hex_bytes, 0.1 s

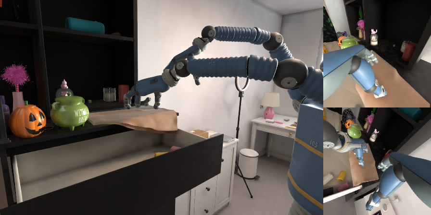R 123 66 1150, 0 100 0, -100 0 10, 154, tips 26 -17 196, 37 167 199, 7 168 200, -22 168 194. L -101 190 1036, -22 82 52, 97 10 24, 125, tips 27 1 198, 42 -150 200, 11 -150 200, -18 -65 106. Camera 1510, 0 19 98, 100 -2 0

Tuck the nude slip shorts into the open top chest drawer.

7FF8008008008008000008008008008008008008008008008008008008018008018008008002ED800800800800800800800800800800800800
